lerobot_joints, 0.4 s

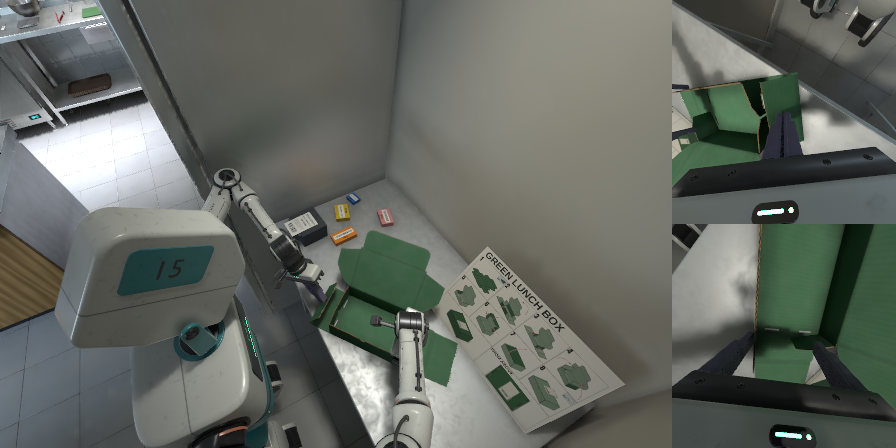R joints 109 25 -121 90 104 -58 -70, 535 -105 71, 15 11 -98, 77 61 19, 111. L joints 92 62 -103 139 70 -61 121, 363 140 67, 26 -31 -91, -58 70 -41, 2. Torso joints 400. Base. Camera 252 -331 1066, 22 58 -78, 91 -41 -4
{"right_j1.pos": 108.9, "right_j2.pos": 25.1, "right_j3.pos": -121.1, "right_j4.pos": 89.6, "right_j5.pos": 104.1, "right_j6.pos": -58.3, "right_j7.pos": -70.4, "right_grip.pos": 86, "left_j1.pos": 92.1, "left_j2.pos": 62.0, "left_j3.pos": -102.8, "left_j4.pos": 138.8, "left_j5.pos": 70.1, "left_j6.pos": -60.9, "left_j7.pos": 120.9, "left_grip.pos": 1, "t1.pos": 400.3, "forward.pos": 0.0, "left.pos": 0.0, "turn_left.pos": 0.0}

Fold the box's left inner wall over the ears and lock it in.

{"right_j1.pos": 107.0, "right_j2.pos": 23.2, "right_j3.pos": -121.4, "right_j4.pos": 86.6, "right_j5.pos": 105.8, "right_j6.pos": -60.1, "right_j7.pos": -72.0, "right_grip.pos": 86, "left_j1.pos": 94.0, "left_j2.pos": 58.7, "left_j3.pos": -100.7, "left_j4.pos": 136.5, "left_j5.pos": 74.1, "left_j6.pos": -63.0, "left_j7.pos": 121.1, "left_grip.pos": 59, "t1.pos": 399.7, "forward.pos": 0.0, "left.pos": 0.0, "turn_left.pos": 0.0}
